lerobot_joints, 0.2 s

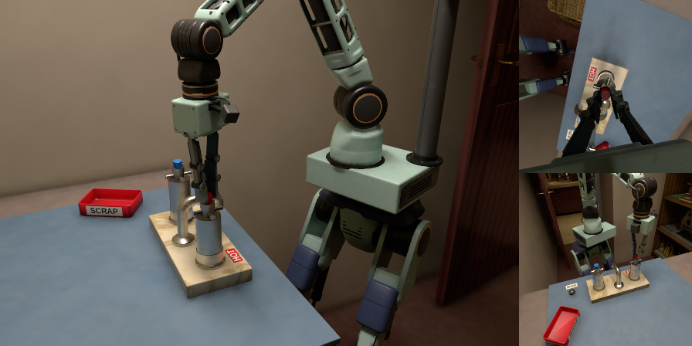R joints 36 22 39 102 -15 62 85, 490 -38 211, -1 0 -100, 97 22 -1, 20. Torso joints 364. Base. Camera 992 601 581, -66 -65 -39, -70 71 0
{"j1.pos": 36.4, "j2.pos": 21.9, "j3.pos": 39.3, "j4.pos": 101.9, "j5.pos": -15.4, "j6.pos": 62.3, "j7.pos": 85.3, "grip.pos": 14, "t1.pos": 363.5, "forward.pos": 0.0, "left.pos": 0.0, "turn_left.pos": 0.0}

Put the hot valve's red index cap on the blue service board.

{"j1.pos": 36.6, "j2.pos": 21.0, "j3.pos": 39.5, "j4.pos": 101.0, "j5.pos": -14.6, "j6.pos": 63.8, "j7.pos": 84.7, "grip.pos": 0, "t1.pos": 363.6, "forward.pos": 0.0, "left.pos": 0.0, "turn_left.pos": 0.0}
